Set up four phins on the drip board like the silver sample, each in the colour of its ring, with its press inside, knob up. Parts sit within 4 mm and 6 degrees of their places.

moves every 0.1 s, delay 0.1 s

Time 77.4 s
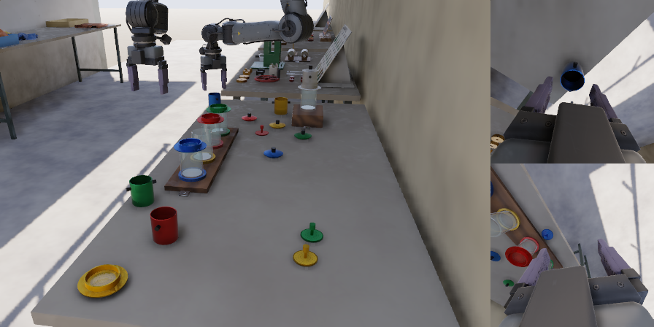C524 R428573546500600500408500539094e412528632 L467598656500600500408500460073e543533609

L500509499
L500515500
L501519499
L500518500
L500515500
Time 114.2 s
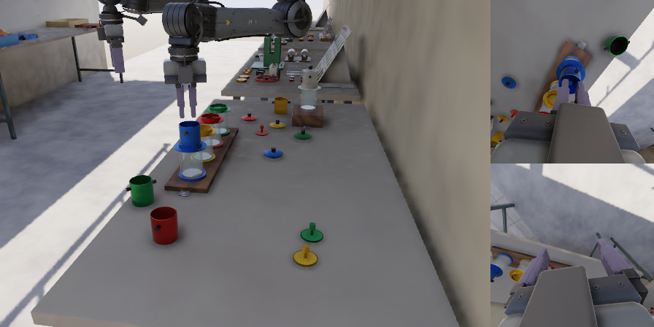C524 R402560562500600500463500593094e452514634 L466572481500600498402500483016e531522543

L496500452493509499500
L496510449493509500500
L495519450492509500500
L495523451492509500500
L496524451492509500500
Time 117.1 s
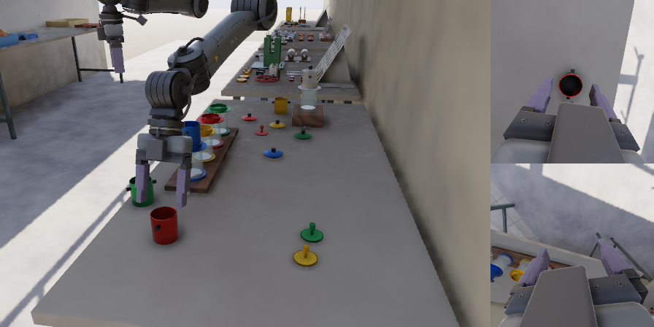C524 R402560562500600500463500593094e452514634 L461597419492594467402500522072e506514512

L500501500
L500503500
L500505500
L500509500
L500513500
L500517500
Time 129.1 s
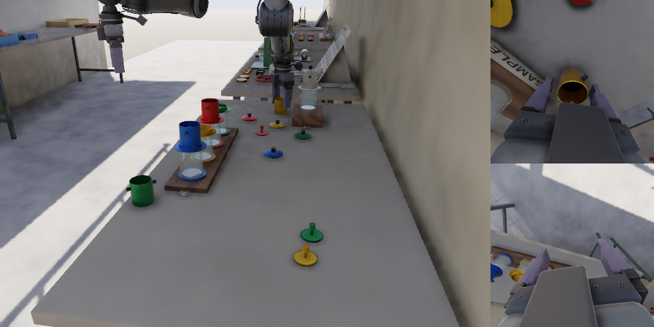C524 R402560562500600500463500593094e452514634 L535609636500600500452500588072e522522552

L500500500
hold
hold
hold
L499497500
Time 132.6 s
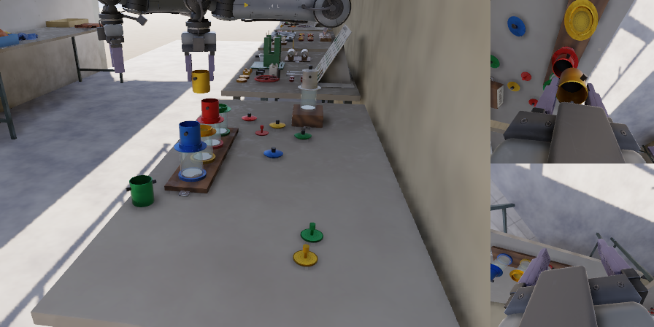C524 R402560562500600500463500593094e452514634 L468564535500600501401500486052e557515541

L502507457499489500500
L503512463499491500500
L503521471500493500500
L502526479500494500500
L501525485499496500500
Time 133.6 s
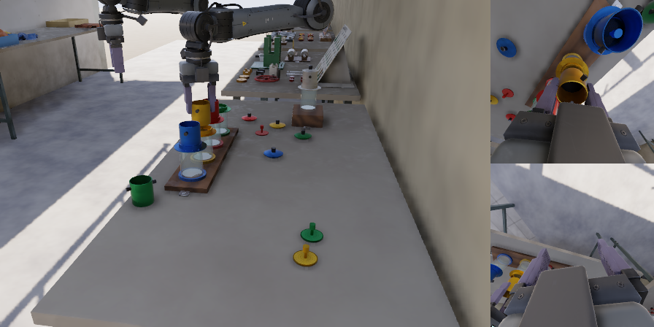C524 R402560562500600500463500593094e452514634 L471579513500600500406499467052e548517556

hold
L500504500500499500500
L500507500500498500500
L499510501500498500500
L499512500
L500510500
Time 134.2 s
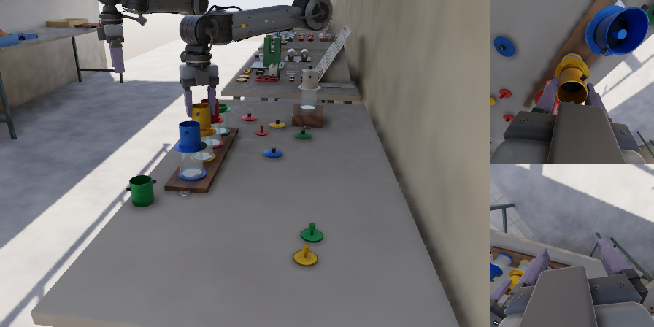C524 R402560562500600500463500593094e452514634 L470581513500600500406500465052e547518557

L500506500
hold
L500501500
hold
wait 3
L500500500501500500516
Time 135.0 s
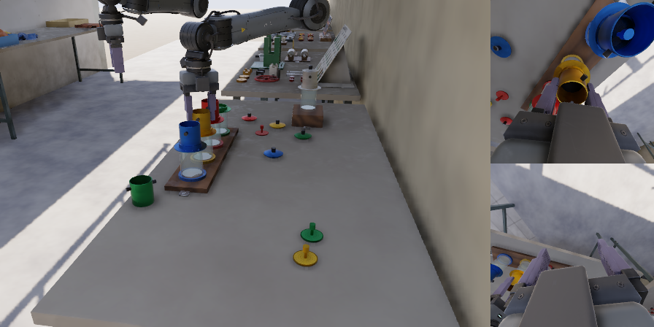C524 R402560562500600500463500593094e452514634 L470585513500600500406500465052e546518559

hold
L500500500500500500500
hold
hold
hold
L500497501
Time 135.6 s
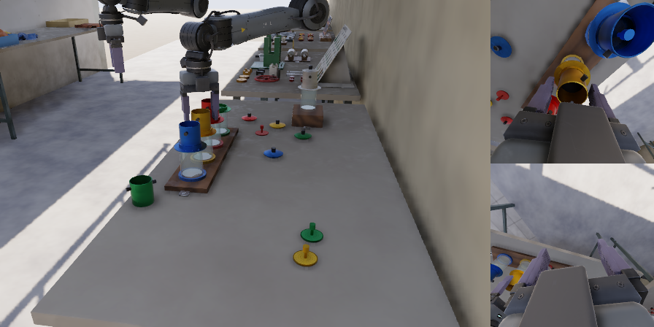C524 R402560562500600500463500593094e452514634 L470585513500600500406500465068e546518559

L500493501
L500485500
L500476499
L504474500499500500500
L510479503498500499500
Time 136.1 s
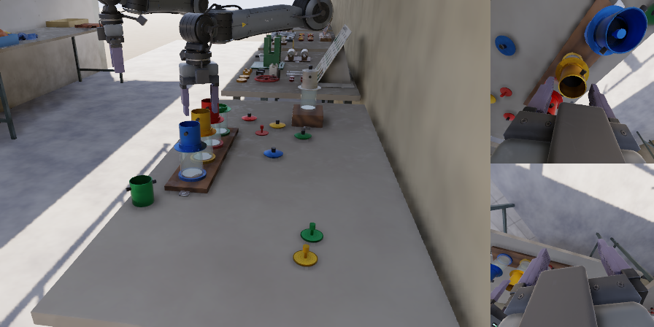C524 R402560562500600500463500593094e452514634 L470578513500600500406500465068e548517556

L521486505497500498500
L532491507495500498500
L539495510493500497500
L541498511492501497500
L539505510493501498500
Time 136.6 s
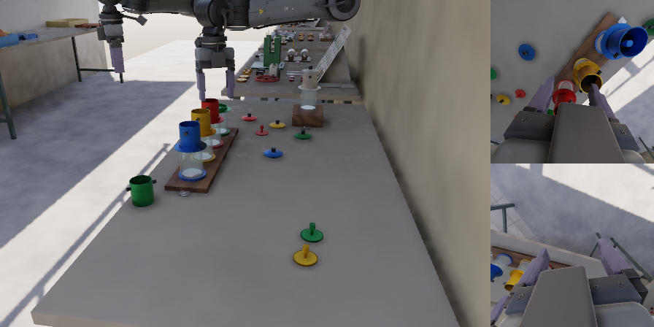C524 R402560562500600500463500593094e452514634 L486570517504599490406500465068e572506540

L534516509494500498500
L531526509495500498500
L531533508495500498500
L532536510495500498500e501488469
L532537509494501498500e495493470
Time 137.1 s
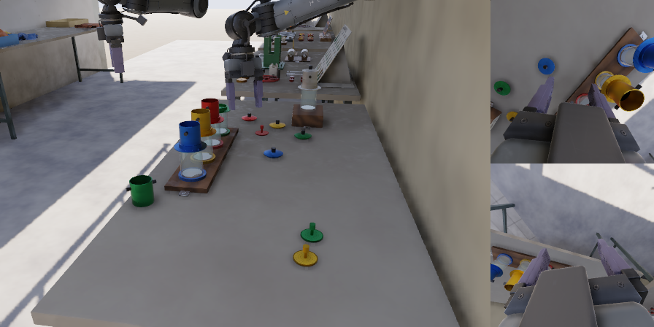C524 R402560562500600500463500593094e452514634 L503581521507598480406500465068e581496528

L529534506495501498500e493500485
L525531508496500498500
L522527507496500498500
L517521504497500499500
L512515503498500499500
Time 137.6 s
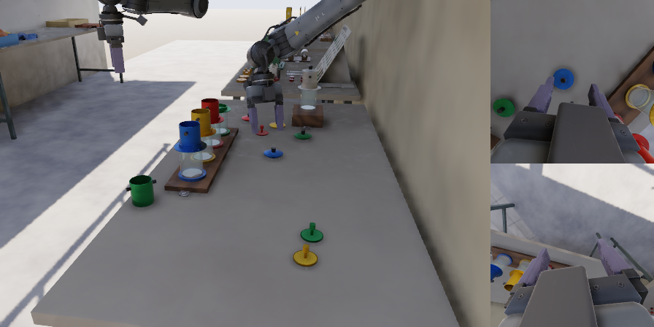C524 R402560562500600500463500593094e452514634 L518599526511595470406500466068e578496520

L508510503
L504505501
hold
L500500500
hold
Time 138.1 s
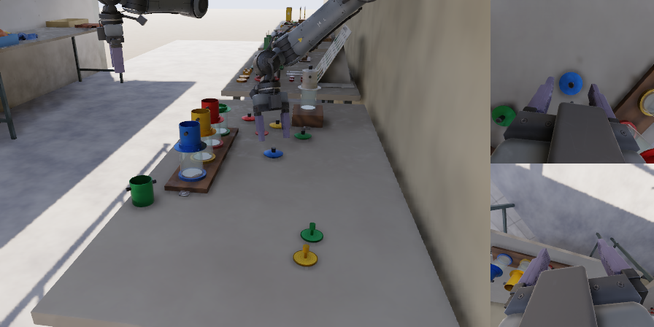C524 R402560562500600500463500593094e452514634 L522604527512594468406500466068e578497522

hold
L500506500500500500464
L500512500
L500516500
L499517500
L499513500
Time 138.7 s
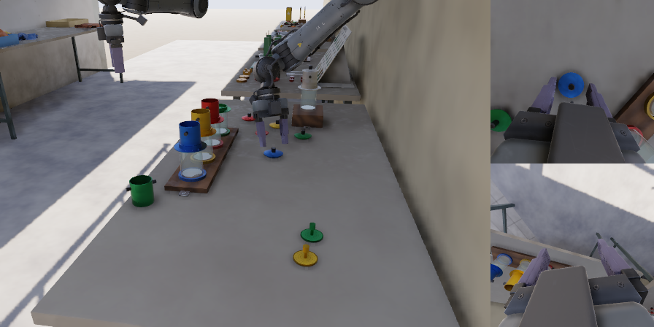C524 R402560562500600500463500593094e452514634 L522610527512594468406500466045e577500526

L500508500
hold
hold
hold
L500500500500500500477
Le498500496
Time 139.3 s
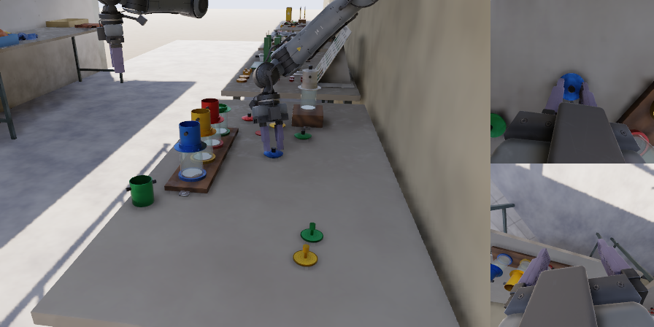C524 R402560562500600500463500593094e452514634 L522612527512594468406500466032e576500527

hold
hold
hold
hold
L500497500
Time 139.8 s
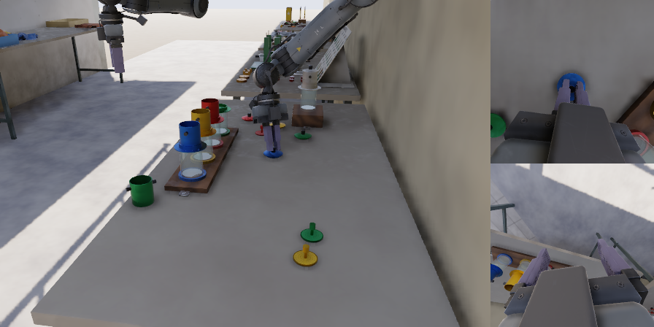C524 R402560562500600500463500593094e452514634 L522612527512594468406500466013e576500526

L500493500500500500495
L497485498500501500500
L492476494500502500504
L485469488499503500500
L477466482499505500500
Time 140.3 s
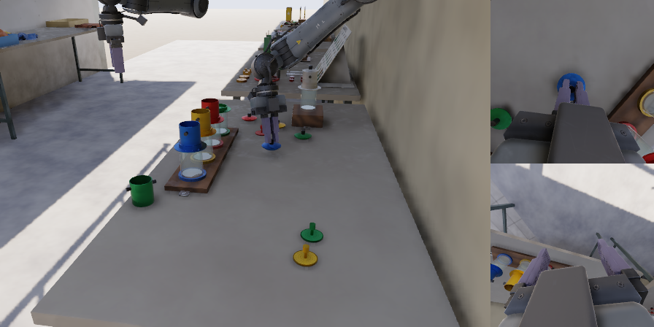C524 R402560562500600500463500593094e452514634 L518602524510594468405500469013e577497520

L471465478500506500500e493492472
L470464477500507500500
L470464477500507500500
L470465477500507500500
L470466477500507500500
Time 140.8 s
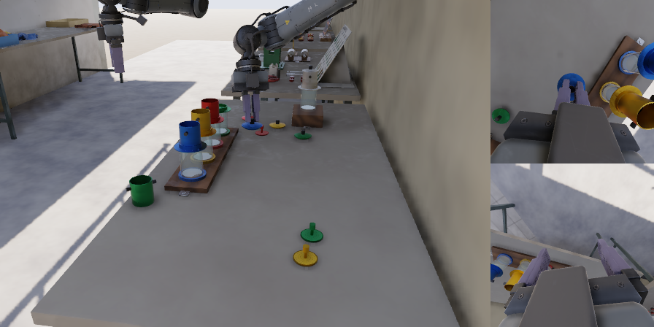C524 R402560562500600500463500593094e452514634 L504584513507594467402500480013e575494510

L469467477500507500500
L469469477500506500500
L470472478499506500500
L470481477499507500500
L467493474500507500500
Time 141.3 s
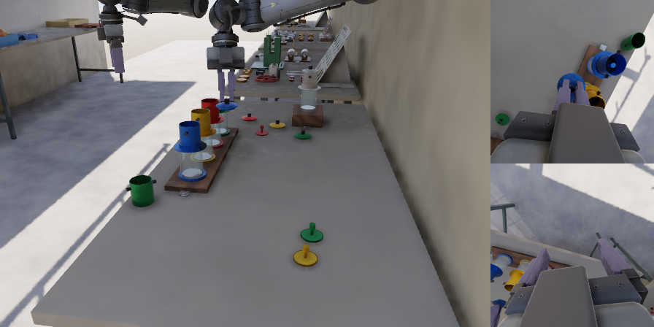C524 R402560562500600500463500593094e452514634 L487567500502594466400500493013e573497512

L466502475500507500500
L466505476499508500500
L471505477499507500500
L477506483500505501500
L483506489500504501500
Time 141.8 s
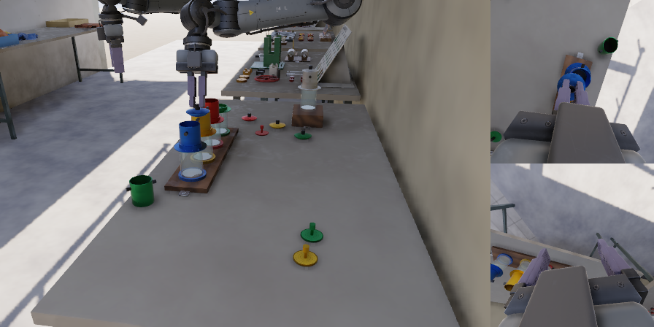C524 R402559562500600500463500593094e452514634 L469569486498594466400500507013e557512525

L490504493
L495502495500501500500
hold
hold
hold
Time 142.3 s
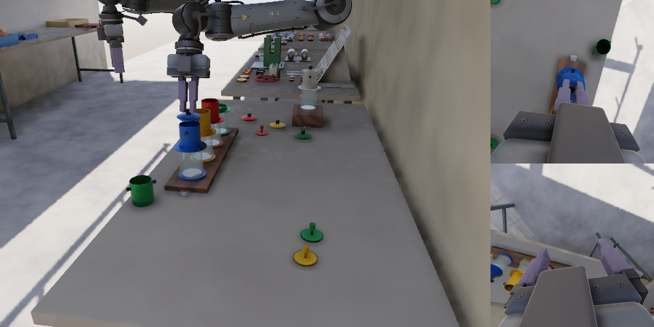C524 R402560562500600500463500593094e452514634 L466570484497594466400500509013e554514527

L500502500
L500506500
L500509500
L500510500
L500508501
L500505501
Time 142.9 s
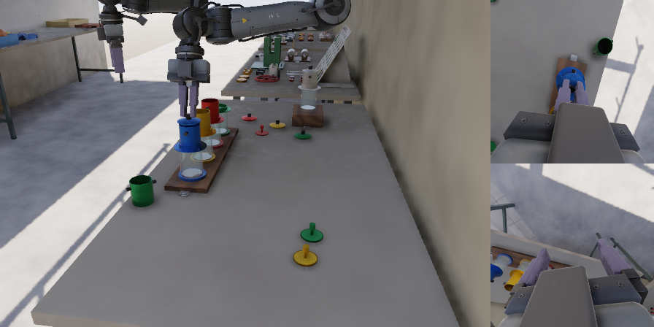C524 R402560562500600500463500593094e452514634 L467574484497594466400500509013e553514528

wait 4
L500500500500500500540
L500500500500500500540
L500500500500500500540
L500500500500500500540
L500500500500500500540
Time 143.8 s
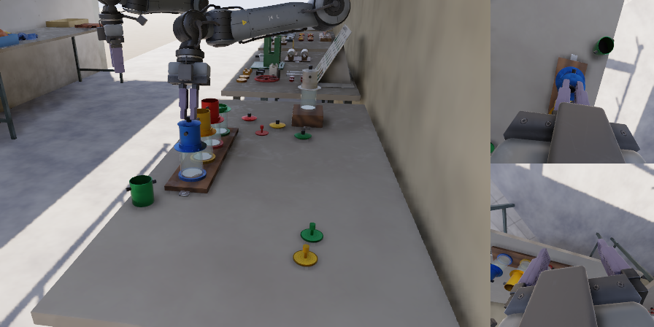C524 R402560562500600500463500593094e452514634 L466575484497594466400500509022e553514528

L500500500500500500540
L500500500500500500528
hold
hold
hold
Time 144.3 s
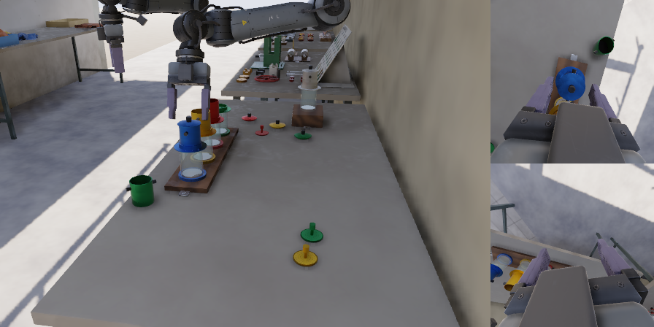C524 R402560562500600500463500593094e452514634 L466575484497594466400500509072e553514528

L500497500
L500492500
L499486498
L498480496501501500500
L491480491503503499500
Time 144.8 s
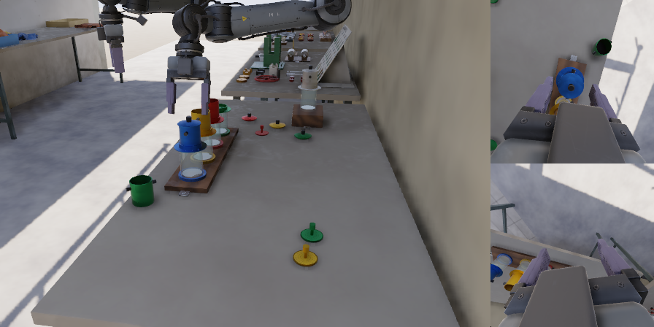C524 R402560562500600500463500593094e452514634 L466569483496594467400500510072e554514527

L483488483506506499500
L476495476509508499500
L474501475510510498500
L476509475509509498500
L480521478507508498500
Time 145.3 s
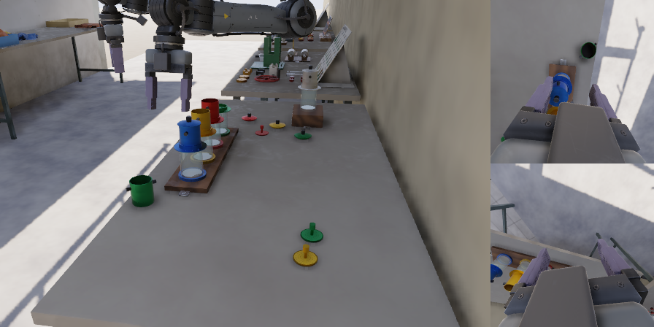C524 R402559562500600500463500593094e452514634 L454567471495598483403500525072e528522537

L482532481506507498500
L482540481506507497500
L482541481506506498500
L484538482506506498500
L487533486505505498500
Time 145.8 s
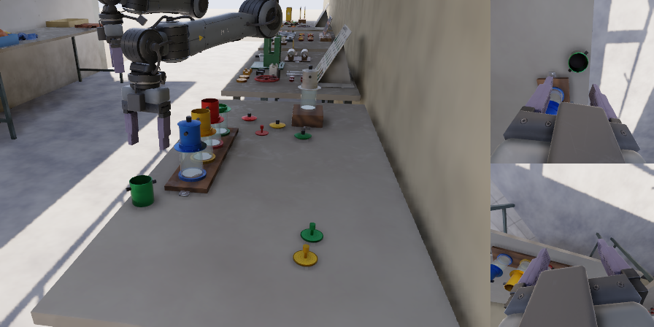C524 R402560562500600500463500593094e452514634 L445588461498600496407500537072e507519529

L490527488503504499500
L494519491502503499500
L496512495
L498506497
L499502499500500500500
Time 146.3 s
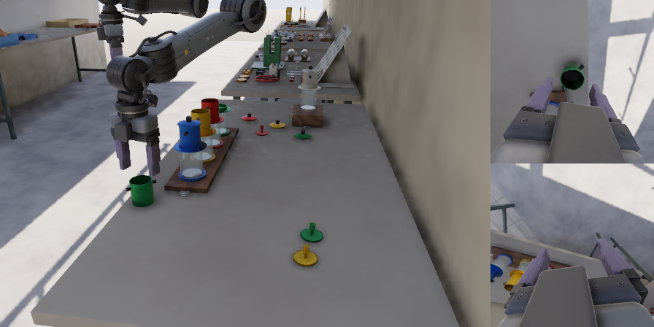C524 R402560562500600500463500593094e452514634 L441597457500600500409500541072e499515521

hold
hold
hold
hold
L500504500
L500509500
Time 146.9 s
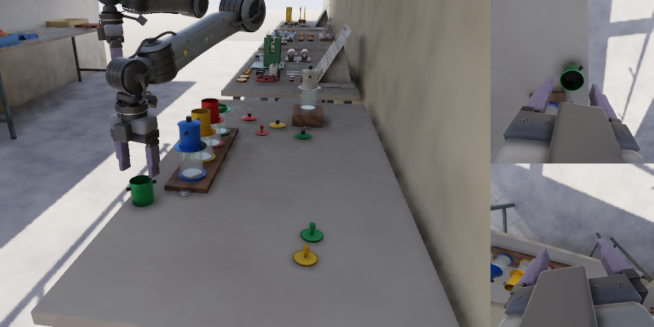C524 R402560562500600500463500593094e452514634 L441598457500600500409500541072e499515521

L501516500
L500520500
L500518500
L500514500
L500510500
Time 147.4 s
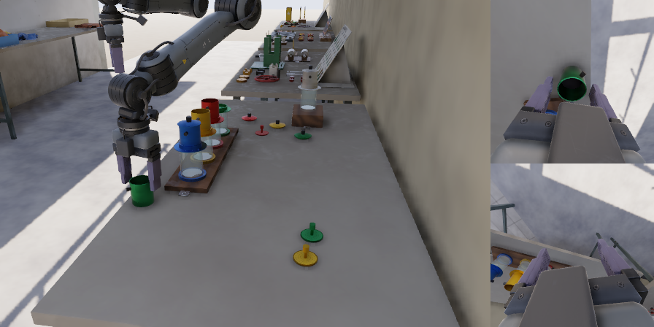C524 R402560562500600500463500593094e452514634 L441607457500600500409500541072e496513518

L500506500
L500503500
hold
hold
L500500500500500500474
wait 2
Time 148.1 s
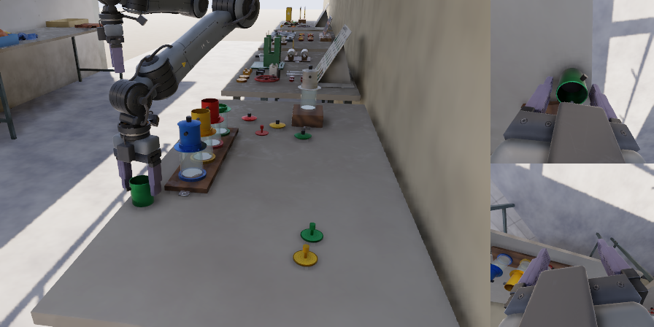C524 R402560562500600500463500593094e452514634 L441609457500600500409500541072e495512517

hold
hold
hold
L500499500
L500494500500500500493
L500488500
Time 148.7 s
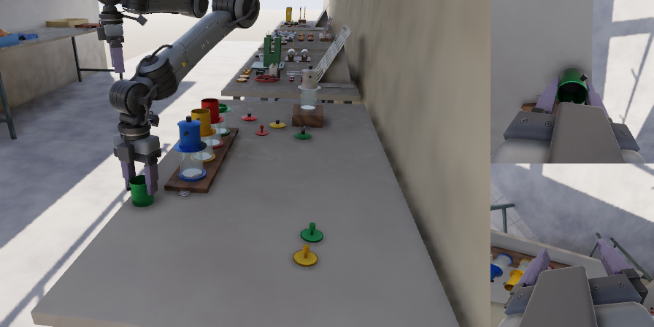C524 R402560562500600500463500593094e452514634 L441609457500600500409500541052e495513517

L501477502
L502466505500499500500
L504458511500498500500
L506453517500497500500
L507452521501496499500
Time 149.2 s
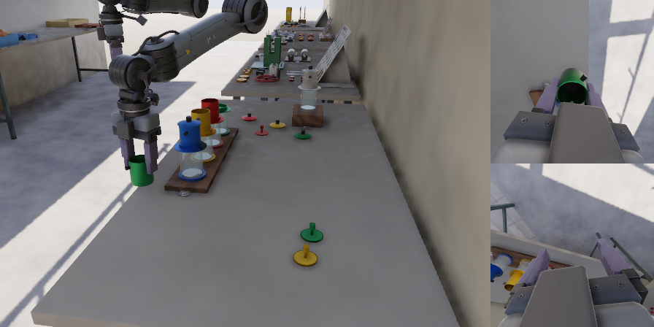C524 R402560562500600500463500593094e452514634 L442594459499600500408500540052e502517525

L507452521501495499500
L507452521500496500500
L508454521500496500500
L507459520501496499500
L506466519501496499500
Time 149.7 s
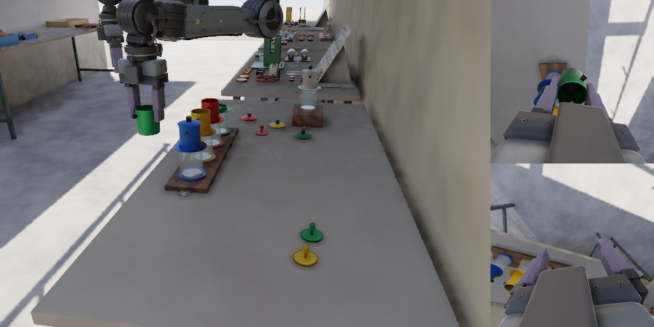C524 R402560562500600500463500593094e452514634 L446565472499600499405500532052e513521534

L509478525501495500500
L512490534500493500500
L515497543500491499500
L517498548501491500500
L518499550501490500500
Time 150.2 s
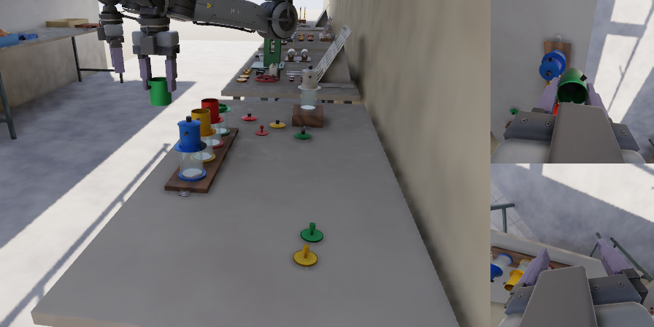C524 R402560562500600500463500593094e452514634 L452557490500600500402500520052e527522541

L518501551500490500500
L517503550500490500500e537494513
L517505550501490500500
L517506550501490500500
L518506550500490500500
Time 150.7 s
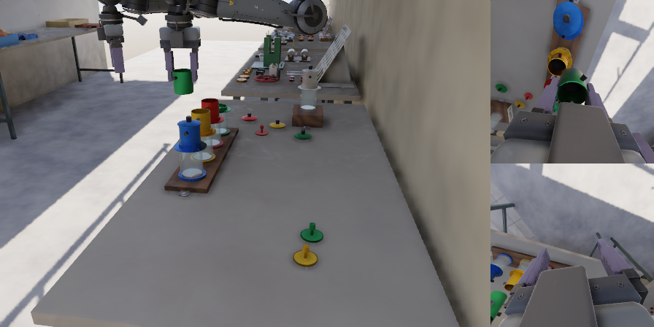C524 R402560562500600500463500593094e452514634 L462558518500600500400500500052e548518546

L518507550500490500500
L517508549501490500500
L516509549501490500500
L516509549501491500500
L516510546501491500500
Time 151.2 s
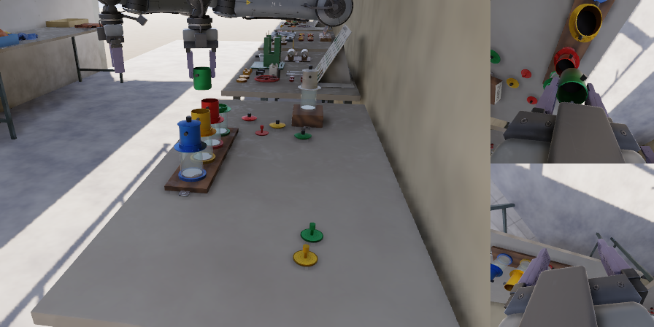C524 R402560562500600500463500593094e452514634 L471562546500600500402500481052e561512534

L514511541500492500500
L511518532500494500500
L507525522501496500500
L505527516501497500500
L504524511500498501500
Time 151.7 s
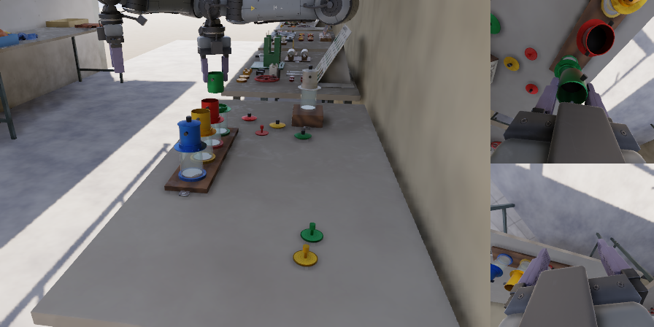C524 R402560562500600500463500593094e452514634 L477570563500600500405500470052e559511526

L502517506
L501510503500499500500
L500505501
hold
hold
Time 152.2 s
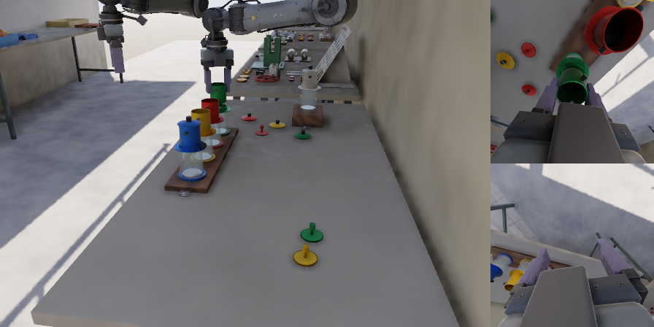C524 R402560562500600500463500593094e452514634 L478579567500600500405500467052e558512526

hold
L500500501500499500500
L500502500500498500500
L500505500500497500500
L500508500500497500500
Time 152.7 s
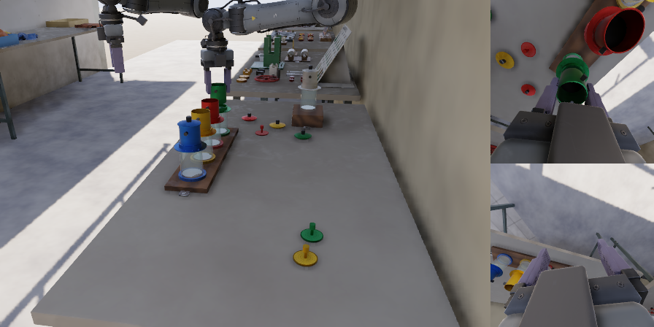C524 R402560562500600500463500593094e452514634 L478580567500600500406500466052e558512526

L500510500500498500500
L500510500
L500508500
L500505500
hold
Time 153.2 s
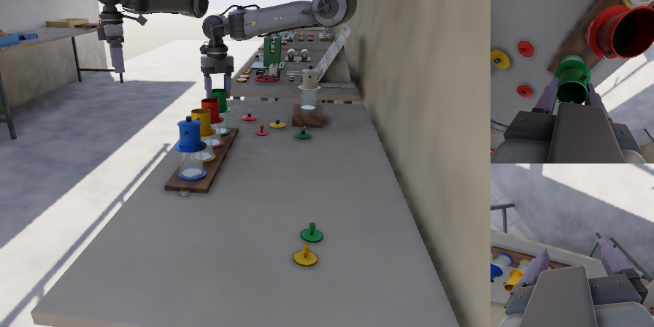C524 R402560562500600500463500593094e452514634 L478584567500600500407500463052e558512528

hold
L500500500
hold
L500500500500500500516
hold
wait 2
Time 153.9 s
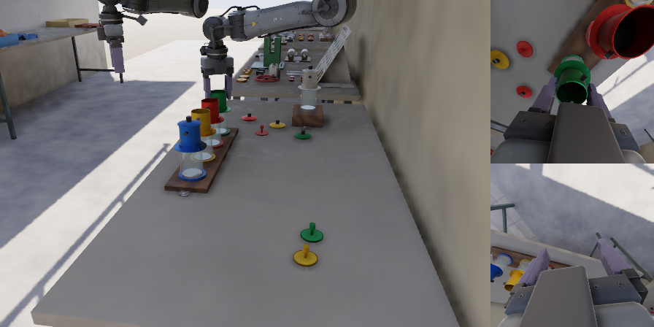C524 R402560562500600500463500593094e452514634 L478585567500600500407500463065e558513528

L500499500
L500495500
L500488500
L500479500
L502473500
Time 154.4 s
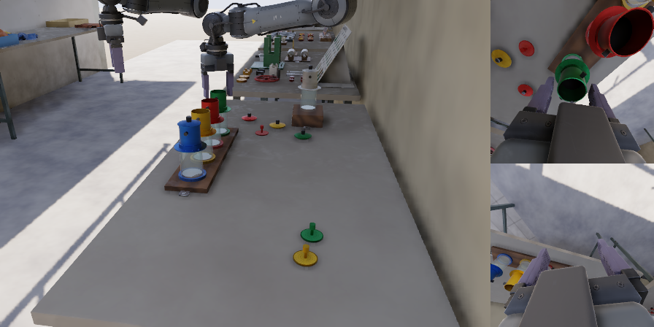C524 R402560562500600500463500593094e452514634 L478581567500600500407500463068e558512527

L508476502500503500500
L517483504500507500500
L529491507500511500500
L538497509500514500500
L539501509500515500500
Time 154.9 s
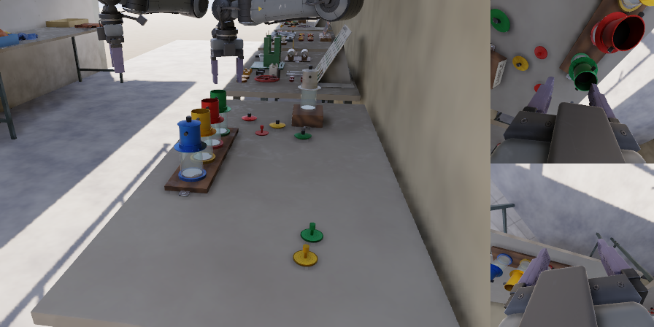C524 R402560562500600500463500593094e452514634 L490571570499600500402499478068e558506511

L536504508500514500500
L530513507500511499500
L523524506501509499500
L520536507501508500500
L519544505500507500500e485505498
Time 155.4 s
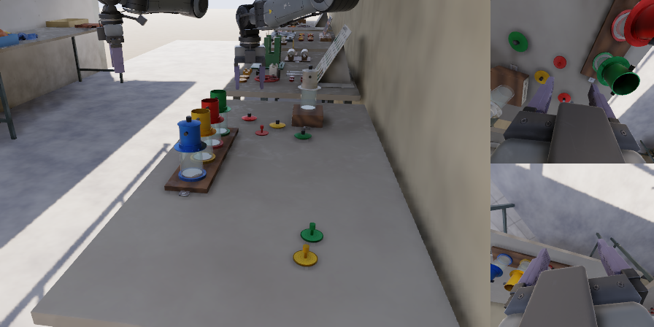C524 R402560562500600500463500593094e452514634 L506582574500600500400500499068e550503499

L516544503500506500500e489507503
L516540505501505499500e493507507
L513533504501504500500e495506507
L509526502500504500500e497505506
L506517501e498504505
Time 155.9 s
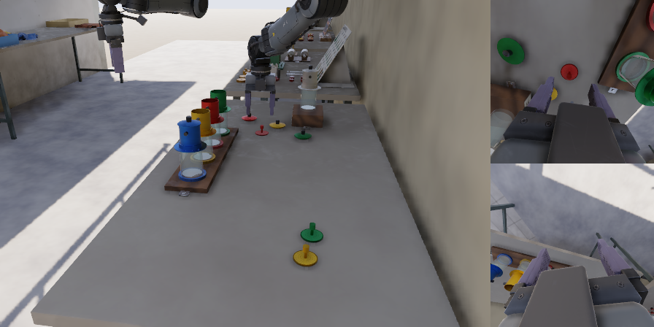C524 R402560562500600500463500593094e452514634 L513602575500600500400500508068e545506501

L503510501500501500500
L501504500
hold
hold
L500505499501500500462
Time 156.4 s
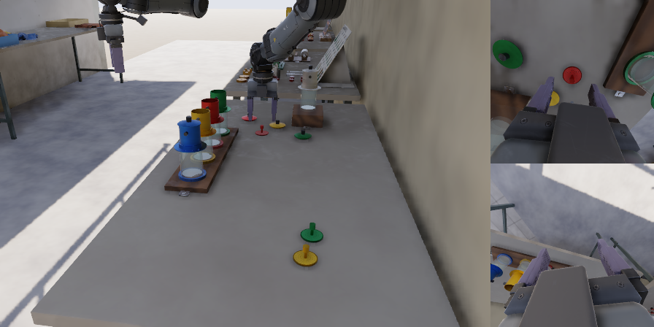C524 R402560562500600500463500593094e452514634 L514605576500600500400500509068e545507502

L500510499
L500514499500500500500
L500515500
L500512500
L500507500
